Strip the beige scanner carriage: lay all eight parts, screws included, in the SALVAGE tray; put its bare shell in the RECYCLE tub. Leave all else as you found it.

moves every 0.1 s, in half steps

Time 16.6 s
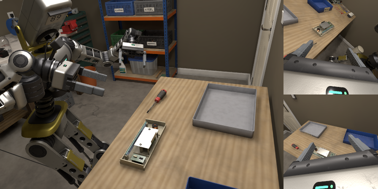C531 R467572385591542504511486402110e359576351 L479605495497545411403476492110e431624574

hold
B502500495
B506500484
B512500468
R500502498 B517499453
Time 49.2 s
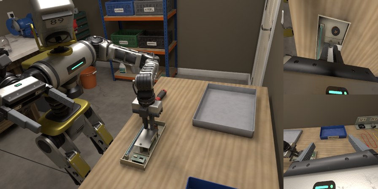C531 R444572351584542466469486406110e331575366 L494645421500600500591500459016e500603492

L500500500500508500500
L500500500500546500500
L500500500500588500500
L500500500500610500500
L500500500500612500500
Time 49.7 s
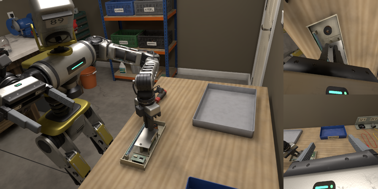C531 R444572351584542466469486406110e331575366 L494645421500600500548500412016e501600492

L500500500500612500500
L500500500500612500500
L500500500500612500500
L500500500500614500500
L500500500500614500500
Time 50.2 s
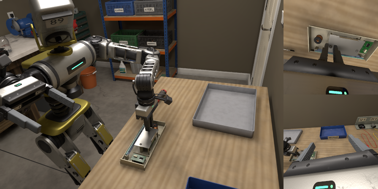C531 R444572351584542466469486406110e331575366 L494645421500600500448500414016e502597492

L500500500500612500500
L500500500500612500500
L500500500500612500500
L500498500500612500500
L500500500500612502500e500502502
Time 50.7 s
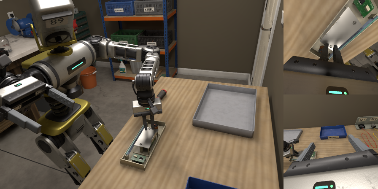C531 R444572351584542466469486406110e331575366 L494645421500600500400500501016e502594493

L500500500500614502500
L500500500500614500500
L500500500500612500500
L500502500500612500500
L500500500498612500500
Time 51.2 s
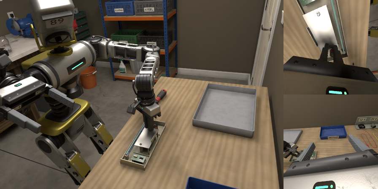C531 R444572351584542466469486406110e331576366 L494646421500600500451500587016e503593493

L500498500500612500500
L500500500500612500500
L500500500500612500500
L500500500500614500500
L500500500500614500500
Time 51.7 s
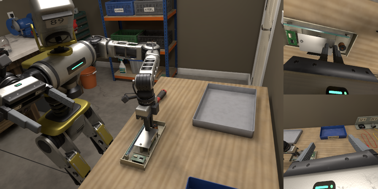C531 R444572351584542466469486406110e331575366 L494645421500600500551500586016e503591493

L500500500500612500500
L500500500500612500500
L500500500500612500500
L500500500500604500500
L500500500500566500500
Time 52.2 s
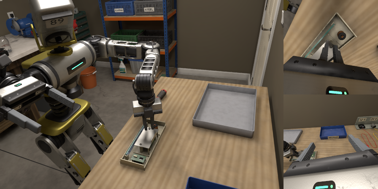C531 R444572351584542466469486406110e331575366 L494645421500600500600500506016e503589493

L502500500500524500500
L502500500500504500500
L500500500500500500484
hold
hold
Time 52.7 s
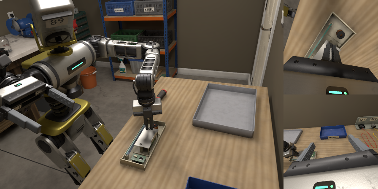C531 R444572351584542466469486406110e331575366 L494645421500600500600500501007e503589493

hold
L500500500500492500500
L500500500500454500500
L500500500500414500500
L500500500500394500500
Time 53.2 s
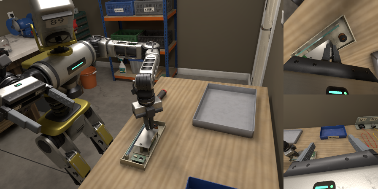C531 R444572351584542466469486406110e331576366 L494645421500600500591500542007e503589493

L500500500500390500500
L500500500500388500500
L500500500500388500500
L500500500500388500500
L500500500500390500500
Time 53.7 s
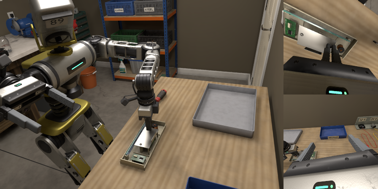C531 R444572351584542466469486406110e331575366 L494645421500600500510500600007e503590493

L500500500500390500500
L500500500500388500500
L500500500500388500500
L500500500500390500500
L500500500500390500500e498518498
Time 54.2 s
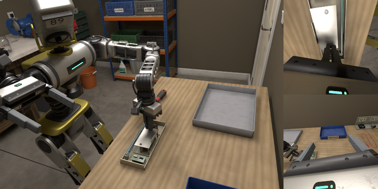C531 R444572351584542466469486406110e331576366 L494645421500600500420500560007e503592493

L500500500500388500500
L500500500500388500500
L500500500500396500500
L498496500500436500500
L500492500500476500500
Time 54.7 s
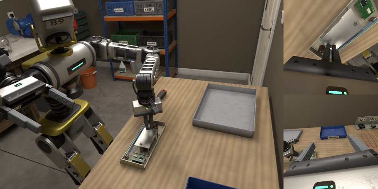C531 R444572351584542466469486406110e331576365 L494645421500600500401500484007e502595493

L500484500
L500482500
L500488500
L500496500
hold
hold
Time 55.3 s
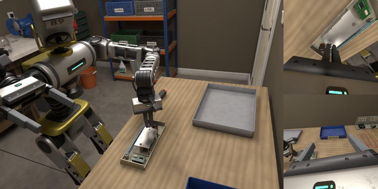C531 R444572351584542466469486406110e331576365 L494642421500600500401500483007e503593492

L512474503498496498500
L527452506494490495500
L551458514489480491500
L572480522487472489500
L582492523485470487500
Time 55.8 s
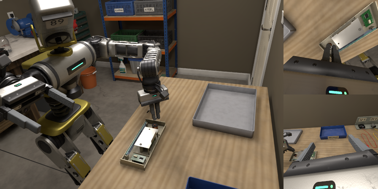C531 R444572351584542466469486406110e331576365 L505634424506600494405504470007e505590499

L582498523485470485500
L582500523485468483500
L584500525483468483500
L584500525483468485500
L584498525483468485500
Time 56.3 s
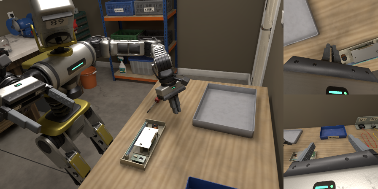C531 R444572351584542466469486406110e331576365 L527634431523596483419509442007e506591511

L584498525485468485500
L584498525485470485500
L585498527485470485500
L583498527485468485500
L583498527483468485500
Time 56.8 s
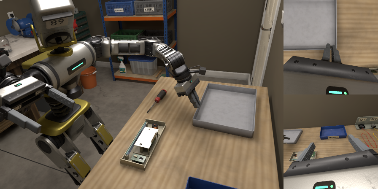C531 R444572351584542466469486406110e331576365 L550633438541589479440509420007e506592518

L582498525483468485500
L585498527485468485500
L583502527485468485500
L574524526487472485500
L562552521489476487500
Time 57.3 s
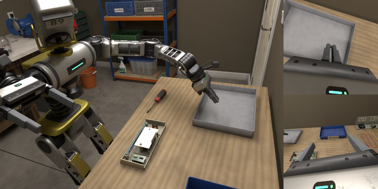C531 R444572351584542466469486406110e331576365 L572635445558579481467502406007e506595519

L535576511493486493500
L512582503
L500568500
L498544500
L498522500
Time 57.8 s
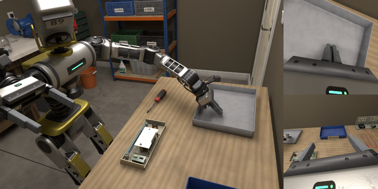C531 R444572351584542466469486406110e331576365 L577652447562577483473500404007e504603517

L498510498498500500513
hold
L500500500500500500500
hold
hold
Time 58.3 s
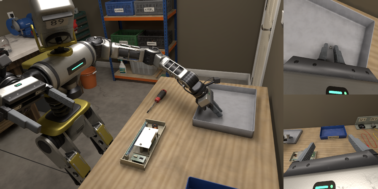C531 R444572351584542466469486406110e331576365 L576654447562577482473500404020e504604517

hold
L500472500
L498442500
L492418497502502502500
L477416488504506504500
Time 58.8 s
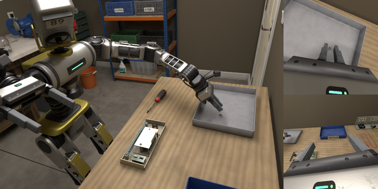C531 R444572351584542466469486406110e331576365 L576643446561577483472500404020e505600518

L447438470507514509500e508462495
L420472458511520515500
L408492449513522517500
L403502448515524517500
L404502450515524517500
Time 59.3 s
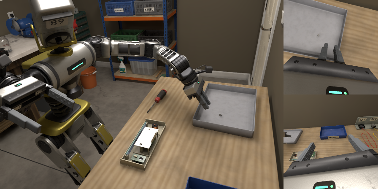C531 R444572351584542466469486406110e331576365 L555635435548585481455505411020e506594514

L402504450513524517500
L402504450514524519500
L404504450516524519500
L404502450515524517500
L402502450513526517500
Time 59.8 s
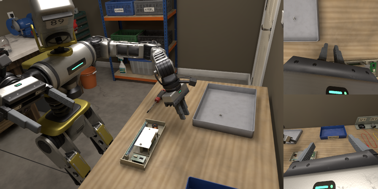C531 R444572351584542466469486406110e331576365 L529635422530594485436508424020e505592502

L404500452514524519500
L404500452514524519500
L404502452513524517500
L404502452513524517500
L404500454513524517500
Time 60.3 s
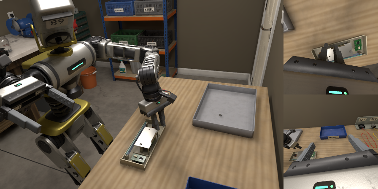C531 R444572351584542466469486406110e331576365 L503636409511599492419505442020e500591484

L408500455513524517500
L425500464511520513500
L446500474509514509500
L471500486
L490500495500502502500
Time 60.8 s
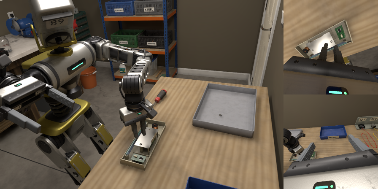C531 R444572351584542466469486406110e331576365 L485636400500600500411501455020e492591471

hold
hold
L500518500
L500534500
L500540500
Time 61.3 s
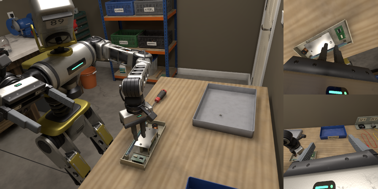C531 R444572351584542466469486406110e331576365 L485639400500600500411500455020e492592472

L500536500
L500530500
L500524500
L502514500
L502508500
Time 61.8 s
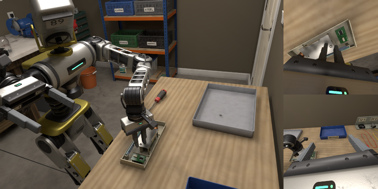C531 R444572351584542466469486406110e331576365 L485646400500600500411500455020e492596472

hold
hold
L500502500500544500500
L500502500500588500500
L502500500500606500500
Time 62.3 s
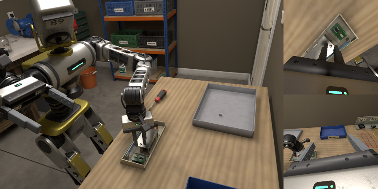C531 R444572351584542466469486406110e331576365 L485646400500600500400500495020e492595472

L502498500500608500500
L500498500500608500500
L500498500500608500500
L500498500500606500500
L500500500500606500500
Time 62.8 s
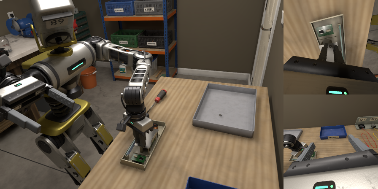C531 R444572351584542466469486406110e331576365 L485646400500600500441500581020e493592472

L500500500500608500500
L500500500500608500500
L500500500500606500500
L500500500500606500500
L500500500500608500500e500502500
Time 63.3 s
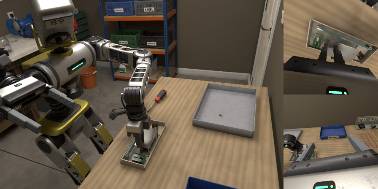C531 R444572351584542466469486406110e331576365 L485646400500600500536500593020e493591472

L500500500500608500500
L500500500502608500500
L500500500500606500500
L500500500500606500500
L500500500500600500500
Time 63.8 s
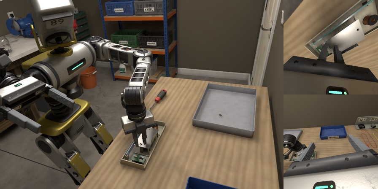C531 R444572351584542466469486406110e331576365 L485646400500600500598500522020e493590472

L500500498500564500500
L500500500
hold
L500500500500500500480
hold
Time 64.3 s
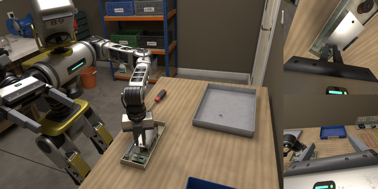C531 R444572351584542466469486406110e331576365 L485646400500600500600500503008e493590472

hold
hold
L500500500500492500500
L500500500500454500500
L500500500500412500500
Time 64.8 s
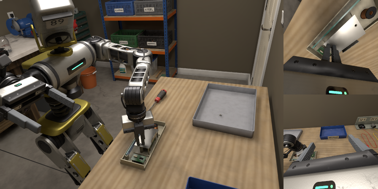C531 R444572351584542466469486406110e331576365 L485646400500600500597500525007e493590472

L500500500500392500500
L500500500500388500500
L500500500500386500500
L500500500500386500500e498514498
L500500500500388500500
